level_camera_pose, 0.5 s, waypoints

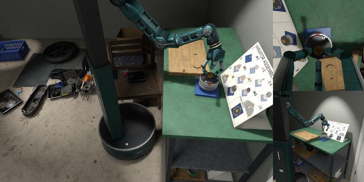R 388 807 915, 0 100 0, -66 0 75, 42, tips 0 -29 153, 26 15 152, -25 14 152. Base. Camera 964, -4 72 69, 100 6 0
R597702479500600500434500575042t500500500i500500500m500500500 B500500500

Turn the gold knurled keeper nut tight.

R597708479500600500434500575042t500501500i499500500m500501500
